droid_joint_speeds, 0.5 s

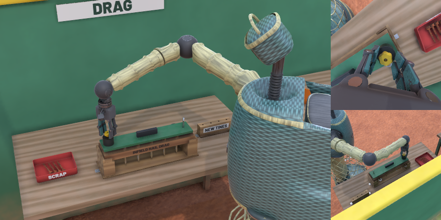R joints 104 35 69 94 -79 -77 155, 801 -129 980, -1 0 -100, 99 -17 -1, 44. Torso joints 674. Camera 27 1431 2116, 25 -82 -51, -96 -29 0

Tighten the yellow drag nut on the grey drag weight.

[-0.04, 0.01, 0.06, 0.00, -0.03, -0.05, -1.86, 0.61, -0.002]
